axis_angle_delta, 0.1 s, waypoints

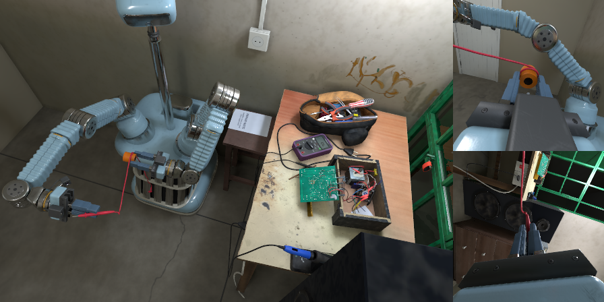R 623 74 873, -14 97 -17, -47 9 88, 8. L 357 54 774, 14 -98 17, -99 -14 0, 37. Camera 864 540 1729, -56 -14 -82, -29 96 4

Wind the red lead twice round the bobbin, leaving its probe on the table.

right position: 0.2 -4.1 -9.0; rotation: -0.13 0.97 -0.20 14.5; gripper: 0.0
left position: 0.7 1.3 9.0; rotation: 0.09 -0.93 -0.35 0.2; gripper: 2.7
